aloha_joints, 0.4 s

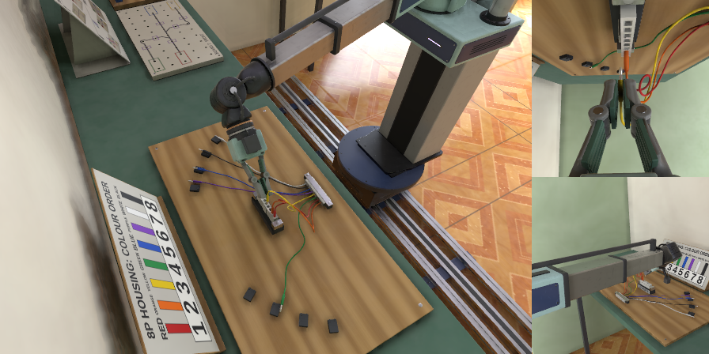R joints -12 84 197 189 -130 77 93, 872 356 103, 0 77 -64, -100 -1 -1, 5. Torso joints 658. Camera 1098 769 747, -30 -54 -78, -88 47 1
[-0.218, 1.469, 0.197, 0.189, -2.265, 1.337, 1.616, 0.05, 0.658]

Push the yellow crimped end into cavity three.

[-0.222, 1.450, 0.197, 0.190, -2.261, 1.329, 1.618, 0.00, 0.658]
